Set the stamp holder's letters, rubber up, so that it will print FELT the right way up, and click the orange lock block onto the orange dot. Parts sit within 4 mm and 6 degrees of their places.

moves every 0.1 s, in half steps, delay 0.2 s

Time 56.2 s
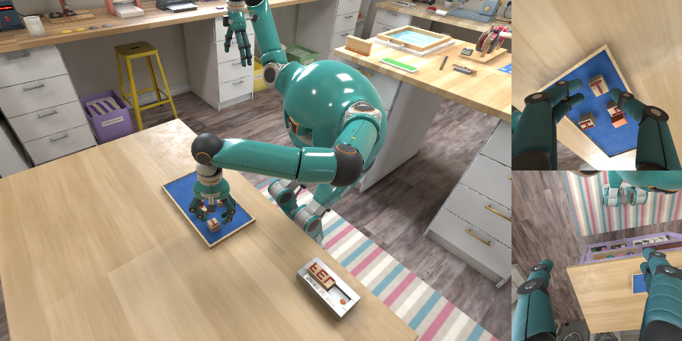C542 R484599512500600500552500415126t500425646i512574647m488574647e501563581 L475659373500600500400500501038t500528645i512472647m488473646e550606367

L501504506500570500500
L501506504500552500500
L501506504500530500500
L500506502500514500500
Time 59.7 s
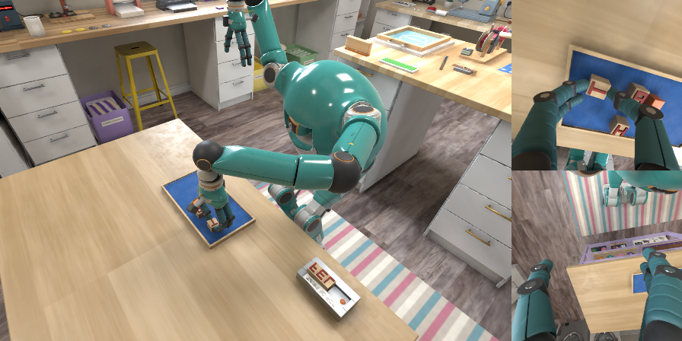C542 R484599512500600500552500415126t500425646i512574647m488574647e501563581 L475666375500600500422500562029t500523646i512482647m488473646e550610366

L507460495500504502500
L518446487500510500500e518470497
L542450472500524500500
L568464454498538500500
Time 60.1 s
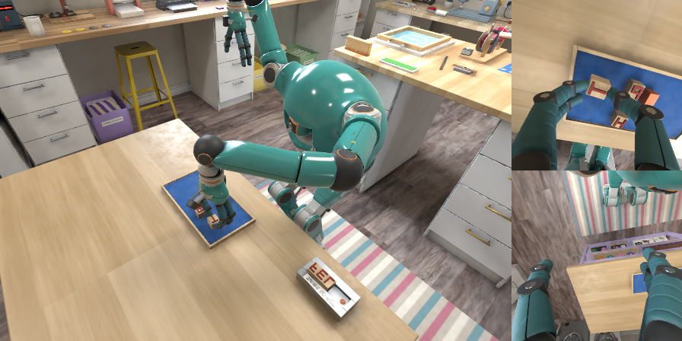C542 R484599512500600500552500415126t500425646i512574647m488574647e501563581 L476660374500600500423500564029t500523646i512482647m488473646e551609366

L592482436498550500500
L603494429500556500500
L610500424500560500500
L610502424500562500500
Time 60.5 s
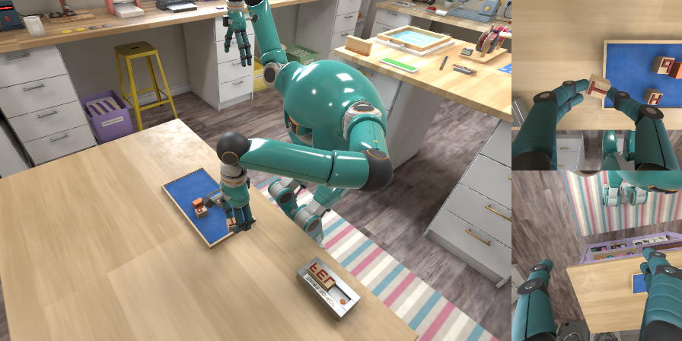C542 R484599512500600500552500415126t500425646i512574647m488574647e501563581 L489653365499600499441500581029t500523646i512482647m488473646e564605362

L610500424498562500500
L611500426496562501500
L611500426492562503500
L613500425489562508500
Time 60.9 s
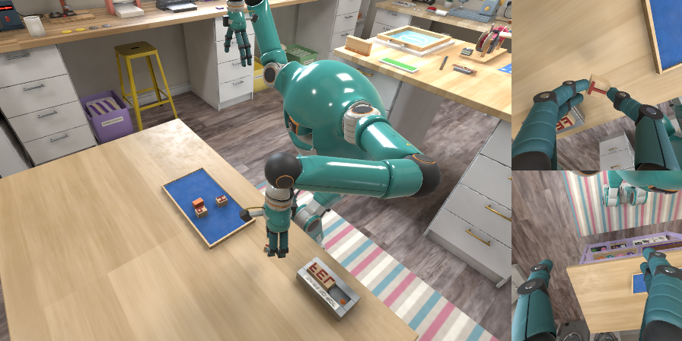C542 R484599512500600500552500415126t500425646i512574647m488574647e501563581 L516653347498600499488501599029t500523646i512482647m488473646e588605359

L609500426485560510500
L605502428483558508500
L589506441483550508500e580490537
L566512456487538508500
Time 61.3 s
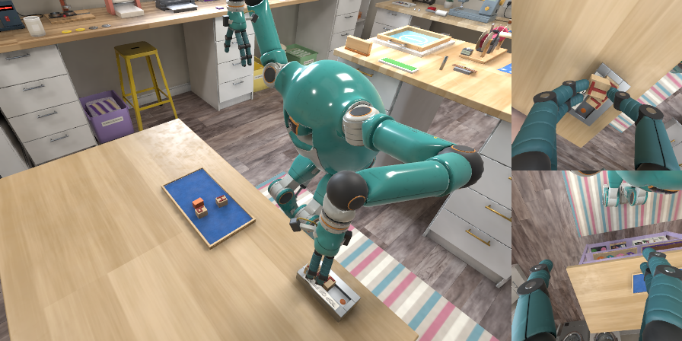C542 R484599512500600500552500415126t500425646i512574647m488574647e501563581 L538653333492600494528508596029t500523646i512482647m488473646e612602364

L539516474491524505500
L518518487494510503500
L506514497
L502508500
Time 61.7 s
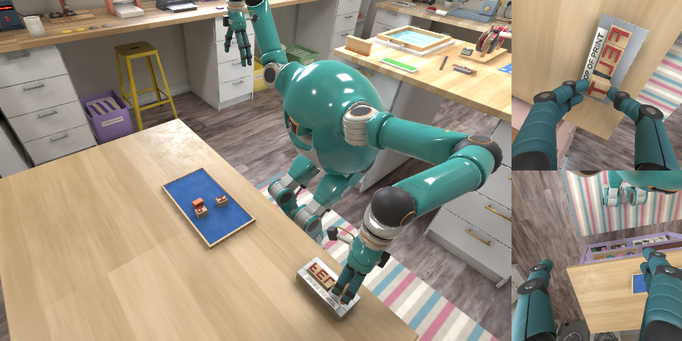C542 R484599512500600500552500415126t500425646i512574647m488574647e501563581 L553656322484598487554520582029t500523646i512482647m488473646e626601371

hold
hold
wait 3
L498502500502500498500
L494506501505498495500
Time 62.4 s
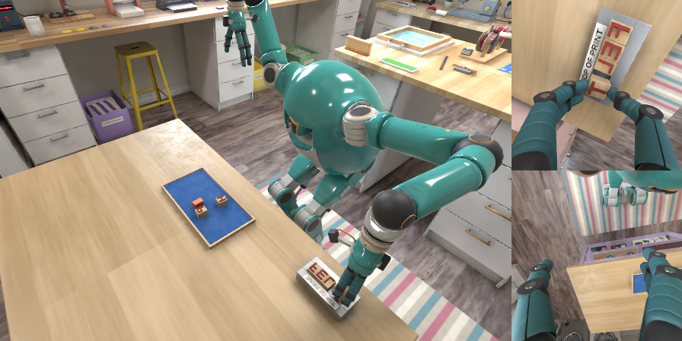C542 R484599512500600500552500415126t500425646i512574647m488574647e501563581 L554658322483598487554520582029t500523646i512482647m488473646e626600371

L492508501507498495500
L496510503
L500508502
L502506502502498498500
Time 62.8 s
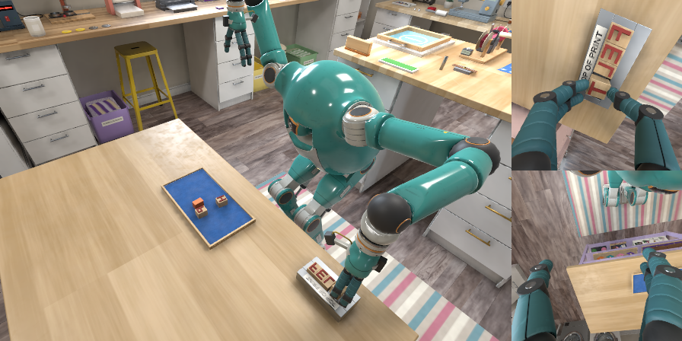C542 R484599512500600500552500415126t500425646i512574647m488574647e501563581 L552659322486599490554516583029t500523646i512482647m488473646e624601370

L500504500505500493500
L495504497512500484500
L493506495515500480500
L492508497513500480500
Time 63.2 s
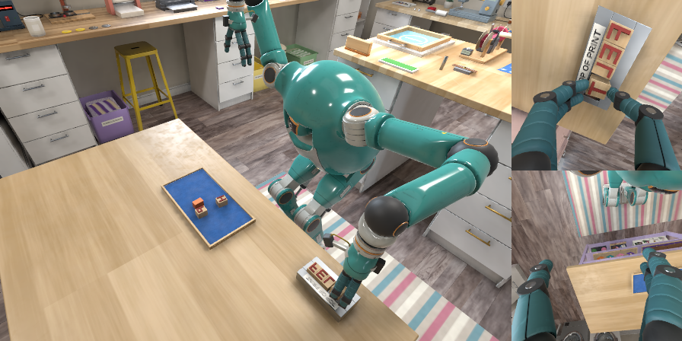C542 R484599512500600500552500415126t500425646i512574647m488574647e501563581 L553660323488599492554513583029t500523646i512482647m488473646e623601369

L492508499510500486500
L496508501505500493500
hold
L500504500
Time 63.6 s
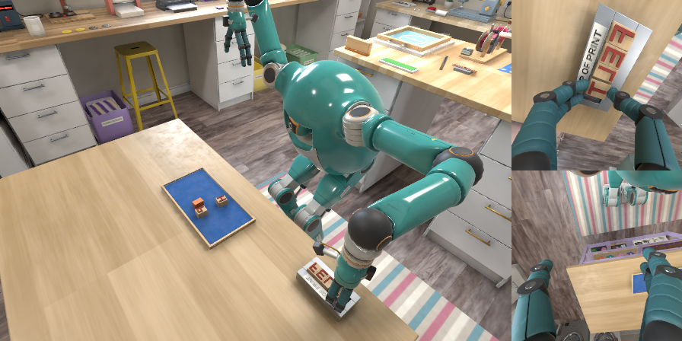C542 R484599512500600500552500415126t500425646i512574647m488574647e501563581 L551662322502600503554497584029t500523646i512482647m488473646e613604364

Lt500499500i500501500m500499501
Lt500499499
Lt500498499
Lt500498499
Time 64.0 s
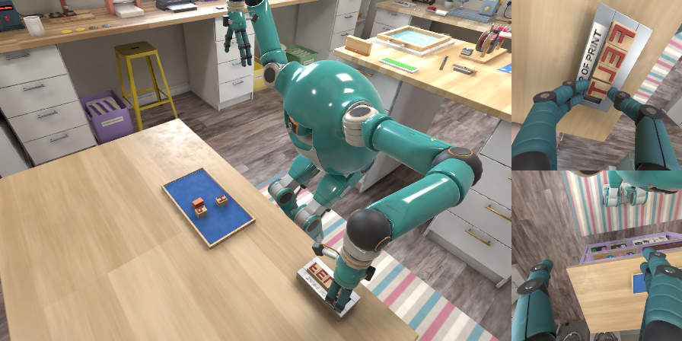C542 R484599512500600500552500415126t500425646i512574647m488574647e501563581 L551662322502600503554497584029t500523646i512482647m488473646e612604364

L500502500t500499500i500501500m500499500
Lt500501500i500499500
Lt500503500i500497500m500497500
L500498500t500504500i500496500m500495500
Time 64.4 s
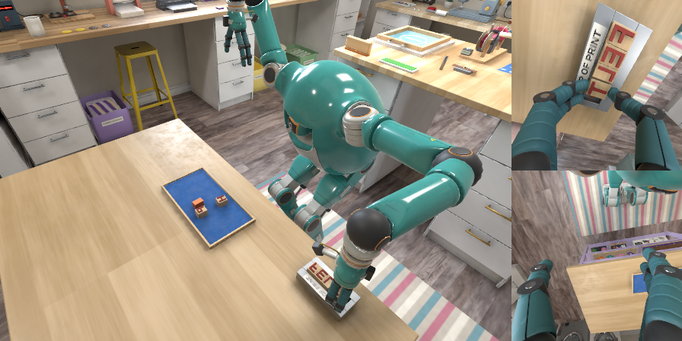C542 R484599512500600500552500415126t500425646i512574647m488574647e501563581 L551662322502600502554497584031t500524646i512481647m488473647e612604364

L500494500i500496500
L496486501500498500500t500503500i500495500m500497500
L493476505500494500500i500495500m500501500
L482470515500484500500t500501500i500496500m500504500
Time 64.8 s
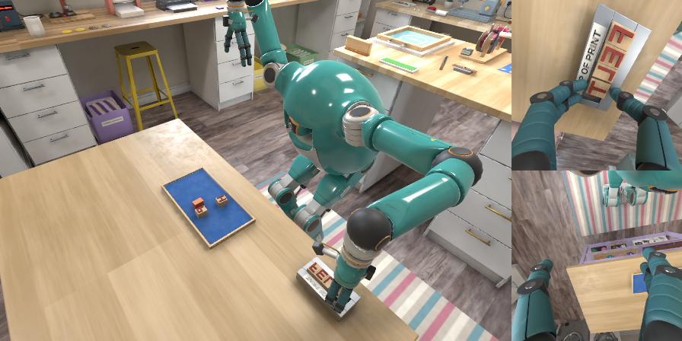C542 R484599512500600500552500415126t500425646i512574647m488574647e501563581 L551661322503600503554496584038t500528646i512478647m488469646e612604364

L460474532502468500500
L438484549502450498500t500499500
L419494566502434498500
L406498576500424498500e446500488
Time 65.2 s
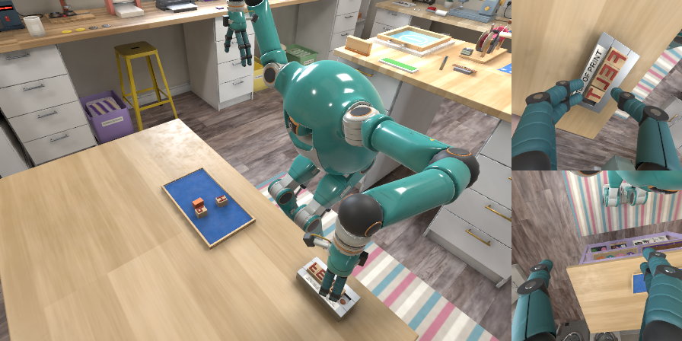C542 R484599512500600500552500415126t500425646i512574647m488574647e501563581 L545655327502600504538496592040t500529646i512473647m488471646e610604363

L400500579500420498500e436498489
L400500581500418500500
L402500581502416500500
L402500579502418498500
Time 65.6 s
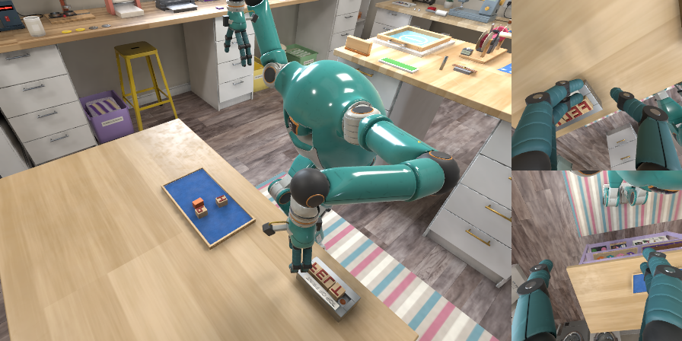C542 R484599512500600500552500415126t500425646i512574647m488574647e501563581 L524655343502600504483497598039t500529646i512473647m488472646e598604360

L398500579500416498500
L400500579500416498500
L400498581500416500500e404494518
L402500579500418498500e403492526
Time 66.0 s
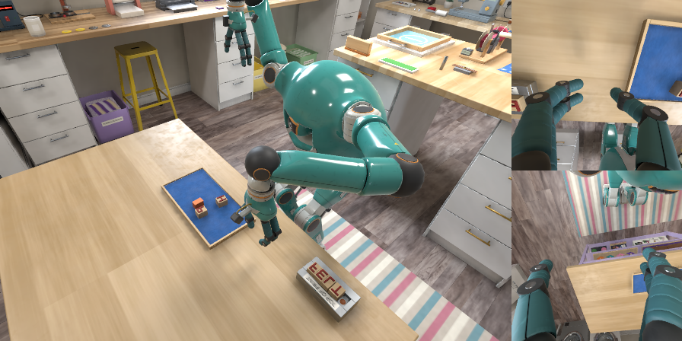C542 R484599512500600500552500415126t500425646i512574647m488574647e501563581 L505655358501600504435498576039t500529646i512473647m488472646e580605359

L400500581498418498500e400494534
L402502579498418498500e399492545
L402500577498420498500
L411502571498428500500
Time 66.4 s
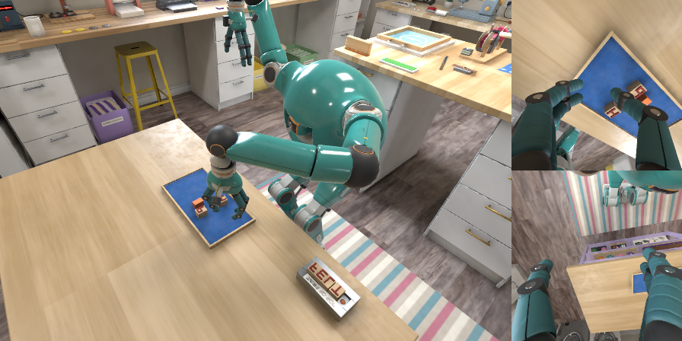C542 R484599512500600500552500415126t500425646i512574647m488574647e501562581 L480655378500600502401500517039t500529646i512473647m488472646e557604364

L431510556498442500500
L453516537500458500500
L473520520500478500500
L489518508500492500500
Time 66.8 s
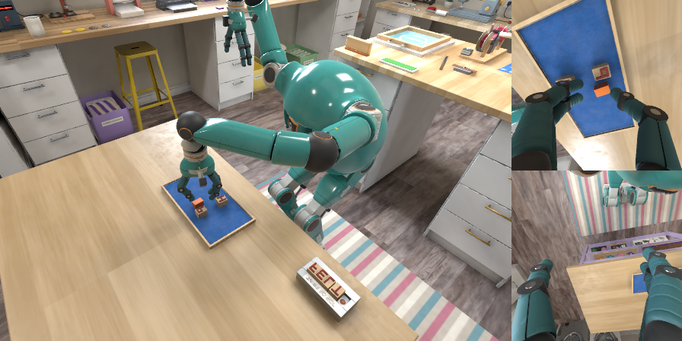C542 R484599512500600500552500415126t500425646i512574647m488574647e501563581 L463656392500600500405501468039t500529646i512473647m488472646e538603376

L498512502
L500506500
hold
hold
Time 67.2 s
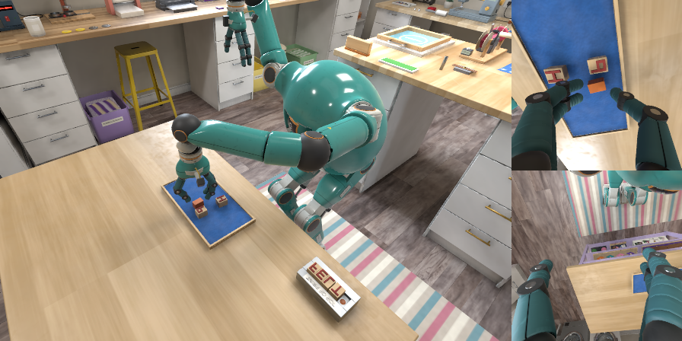C542 R484599512500600500552500415126t500425646i512574647m488574647e501563581 L460660393500600500408501462039t500529646i512473647m488472646e534605378

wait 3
L502508498500498500500
L502516498
L502522498
L500524498498500502500
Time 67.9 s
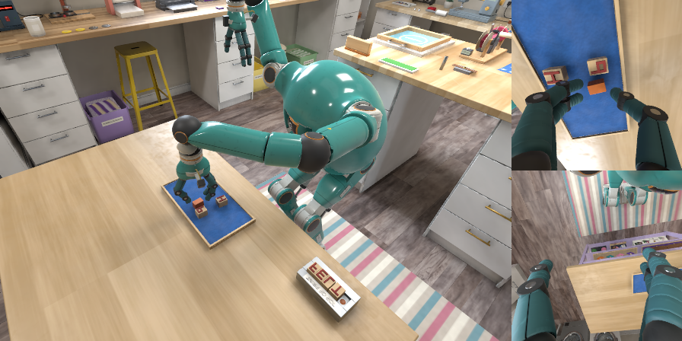C542 R484599512500600500552500415126t500425646i512574647m488574647e501563581 L461661393500600500408501461039t500529646i512473647m488472646e534605378

L500518500
L500512500500500500500
hold
hold
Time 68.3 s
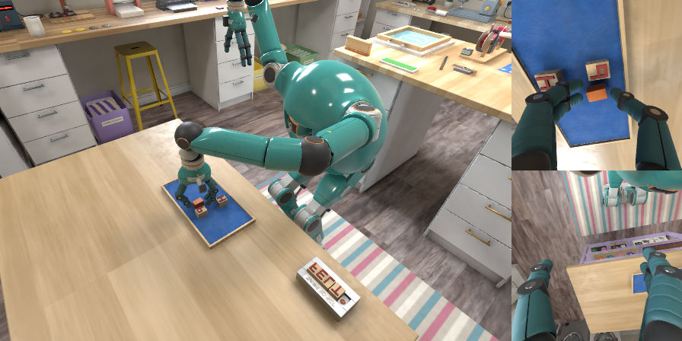C542 R484599512500600500552500415126t500425646i512574647m488574647e501563581 L461665393500600500408499461039t500529646i512473647m488472646e535607377

hold
Lt500494500m500510500
hold
hold
hold
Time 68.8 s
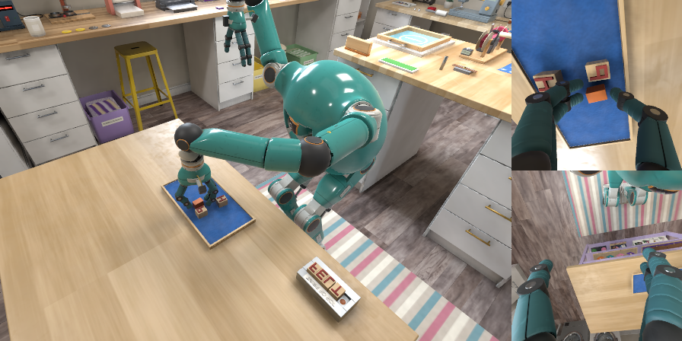C542 R484599512500600500552500415126t500425646i512574647m488574647e501563581 L461666393500600500408500461039t500528646i512473647m488472646e534608377

Lt500498499m500504500
Lt500496499m500506500
Lt500495498m500507499
Lt500495498m500508498
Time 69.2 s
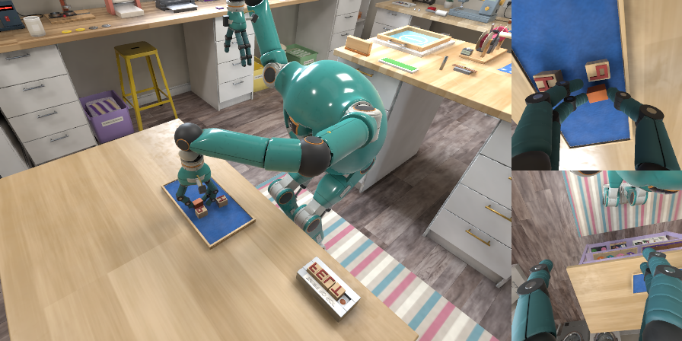C542 R484599512500600500552500415126t500425646i512574647m488574647e501563581 L461666393500600500408500461030t500523646i512473647m488481647e534608377

Lt500494498m500509497
Lm500509496
hold
hold
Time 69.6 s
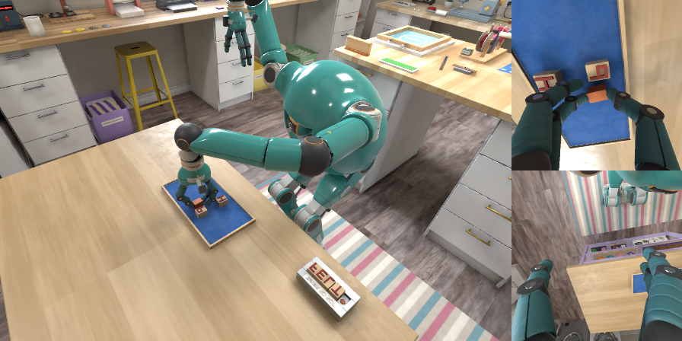C542 R484599512500600500552500415126t500425646i512574647m488574647e501563581 L461666393500600500408500461029t500523645i512473647m488481647e534608377

L500492500
L502482500
L505462495
L516448486
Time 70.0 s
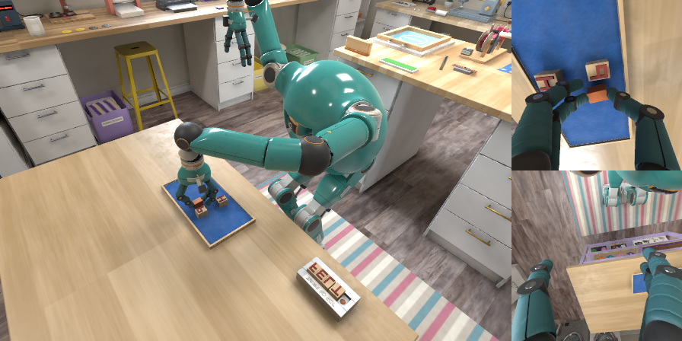C542 R484599512500600500552500415126t500425646i512574647m488574647e501563581 L461664393500600500408500461029t500523645i512473647m488481647e534608377

L538452468
L562464451
L581482432
L594494420500502500500e598492448
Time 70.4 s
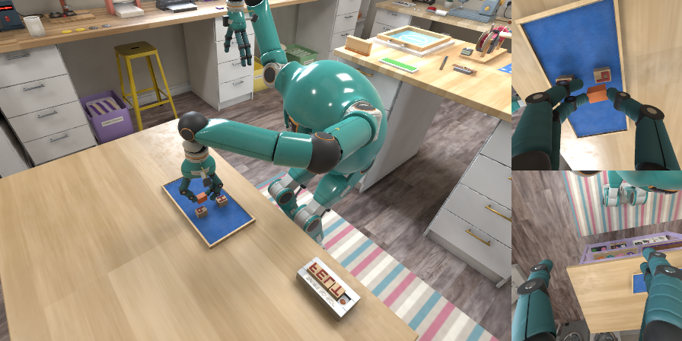C542 R484599512500600500552500415126t500425646i512574647m488574647e501563581 L467655388500600500408500461029t500523645i512473647m488481647e539603375

L601500415e606494452
L603500417e604500461
L601500417500502498500e601500471
L599500415
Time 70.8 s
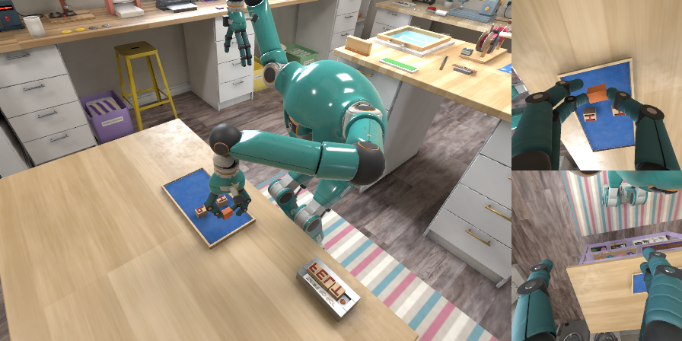C542 R484599512500600500552500415126t500425646i512574647m488574647e501563581 L487653371499600500408499462029t500523645i512473647m488481647e560601364

L601500415
L601500415
L601500415500502498500
L601500415502502498500
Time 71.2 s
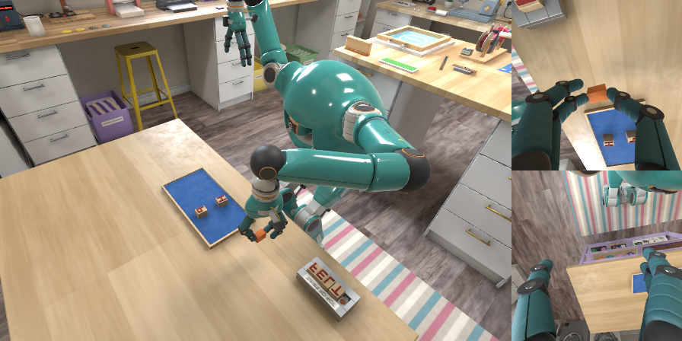C542 R484599512500600500552500415126t500425646i512574647m488574647e501563581 L510653353500600500407500463029t500523645i512473647m488481647e582602360

L599500415505502493500
L599500415508502489500
L597502415508500487500
L591504418508500485500
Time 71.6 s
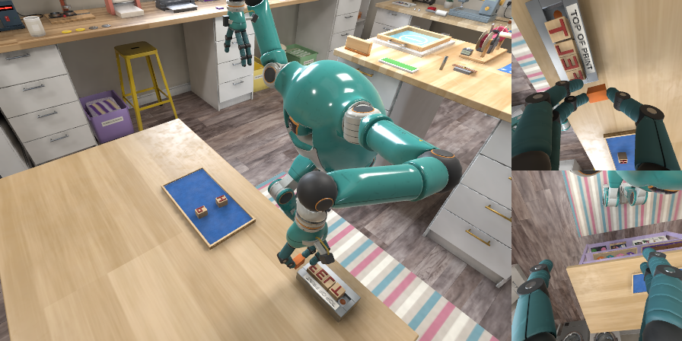C542 R484599512500600500552500415126t500425646i512574647m488574647e501563581 L532653334503600503407504464029t500523645i512473647m488481647e599603360

L579506430510502484500
L559512447508502487500
L534516469505500491500
L514516486
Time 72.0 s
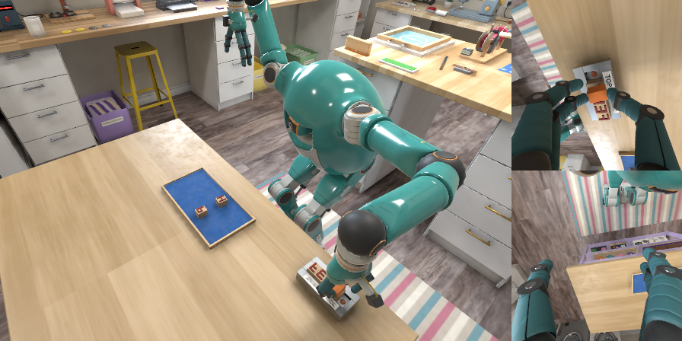C542 R484599512500600500552500415126t500425646i512574647m488574647e501563581 L550654320512599510407515465029t500523645i512473647m488481647e602604361

L503512495500500498500
hold
L500502500
L500502500
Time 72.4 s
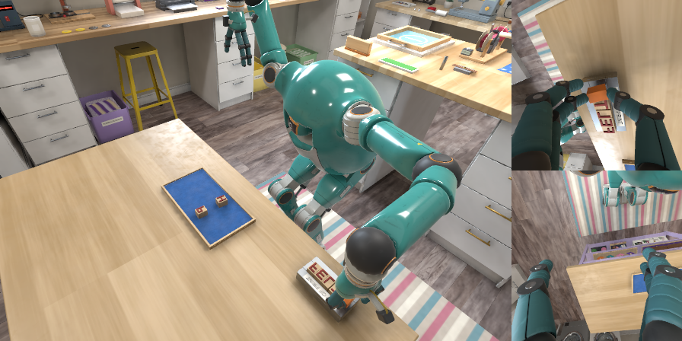C542 R484599512500600500552500415126t500425646i512574647m488574647e501563581 L555657316516598513408520466029t500523645i512473647m488481647e600605360

hold
hold
hold
L498502502502502500500
L497504507504504499500e496496501
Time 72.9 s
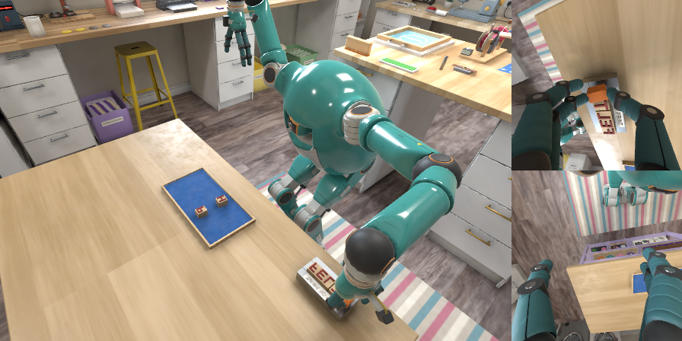C542 R484599512500600500552500415126t500425646i512574647m488574647e501563581 L555658316516598513408520466029t500523645i512473647m488481647e600605360

L497506508504504497500e494492501
L497504508504504497500e496498501
L497506508504504499500
L499510504
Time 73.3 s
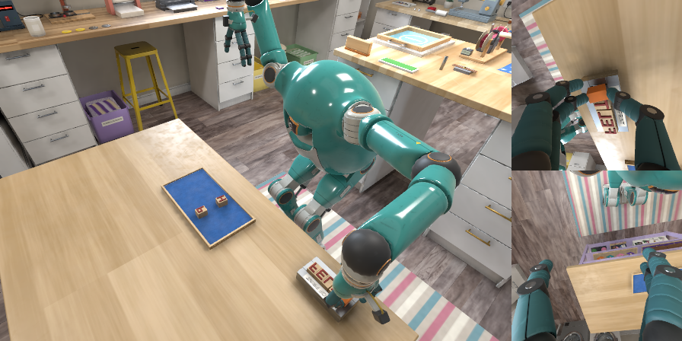C542 R484599512500600500552500415126t500425646i512574647m488574647e501563581 L554658317518597514408521468029t500523645i512473647m488481647e599605360

L498510502
L498508500
L498504498497500505500
L502502500490500514500
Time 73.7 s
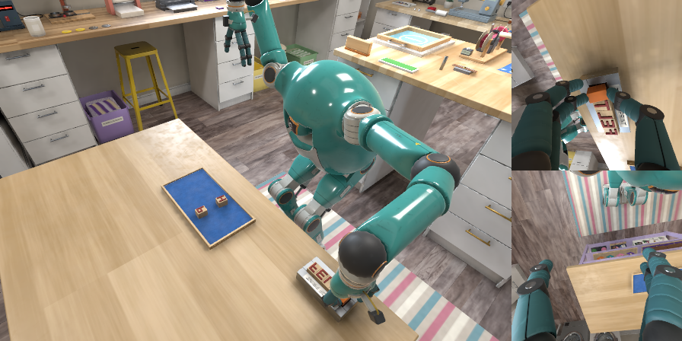C542 R484599512500600500552500415126t500425646i512574647m488574647e501563581 L554660318518597516407522470029t500523645i512473647m488481647e599605360

L507502503485498520500
L509504505485498520500
L507506505488500516500
L505508503493500509500
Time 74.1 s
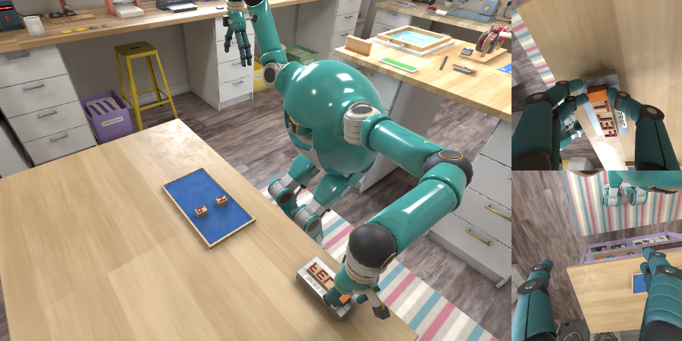C542 R484599512500600500552500415126t500425646i512574647m488574647e501563581 L554661318508599507406510468029t500523645i512473647m488482646e606604362

L502506502
Lt500499500m500501500
Lt500499501i500499500
Lt500498501m500501501
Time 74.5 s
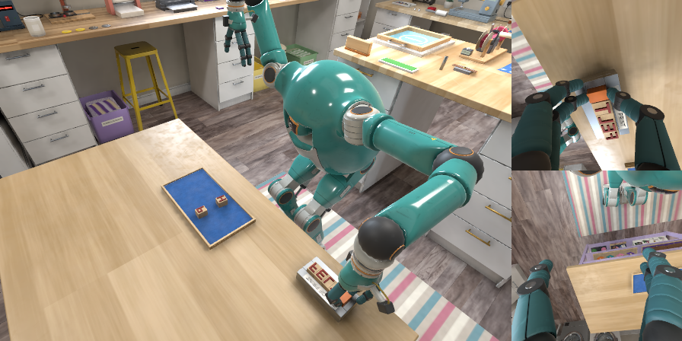C542 R484599512500600500552500415126t500425646i512574647m488574647e501563581 L555662318502600503405502468029t500523645i512473647m488482646e613603364

Lt500497501m500503500
hold
Lt500499500m500501500
Lt500501499m500499499
L502504502t500503499i500498500m500498499
L502502502t500504500i500496500m500497500
L500496502498500500500t500505500i500496500m500495500
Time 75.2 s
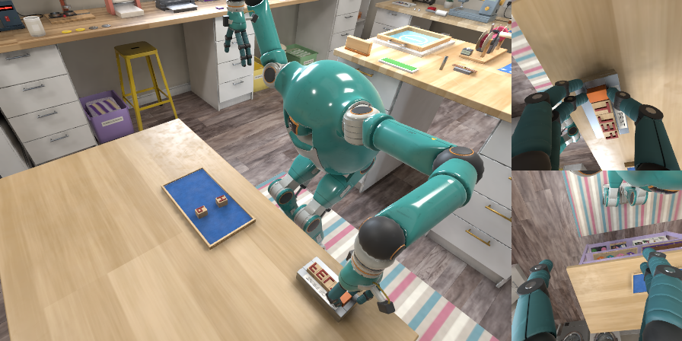C542 R484599512500600500552500415126t500425646i512574647m488574647e501563581 L555662318501600503405502468031t500524646i512472647m488480647e613603364

L500492502494500503500i500499500
L502486502t500503500i500503500m500495500
L506482501t500501500
L515488508i500503500
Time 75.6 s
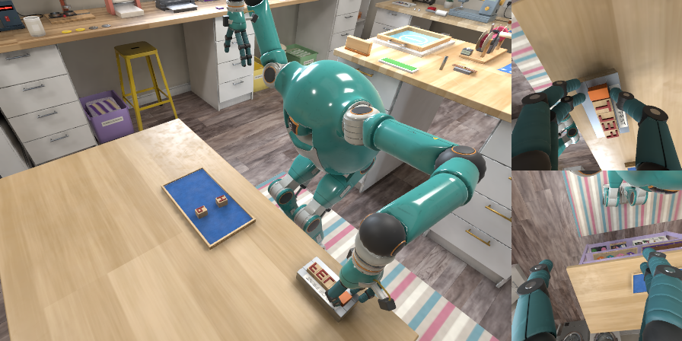C542 R484599512500600500552500415126t500425646i512574647m488574647e501563581 L555661318500600500405500468040t500529646i512469647m488476647e614603365

L524496515
L524502515
L516506510t500499500
L509508505
